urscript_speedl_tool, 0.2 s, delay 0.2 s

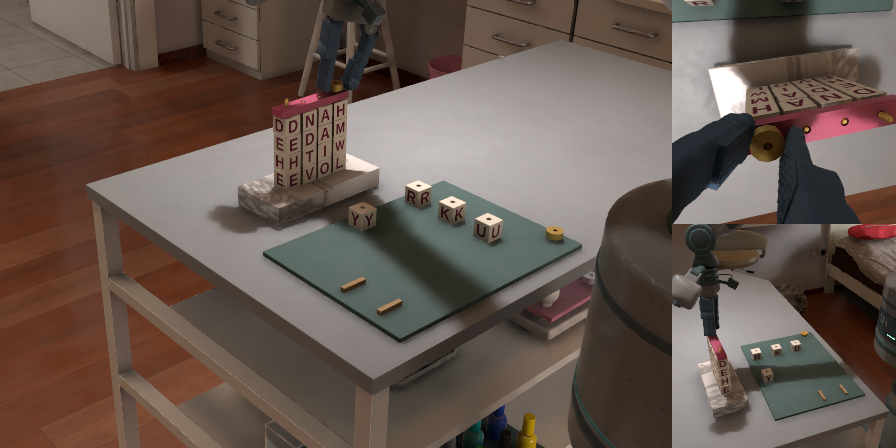R -1 497 1397, -18 98 -7, -92 -19 -33, 24. Base. Camera 679, 1 47 88, 100 -2 0

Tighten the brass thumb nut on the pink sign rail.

speedl(in_tool([-0.023, -0.006, 0.000, 0.00, -0.39, 2.03]), a=5)
rq_move(215)
set_base([0.000, 0.000, 0.00])
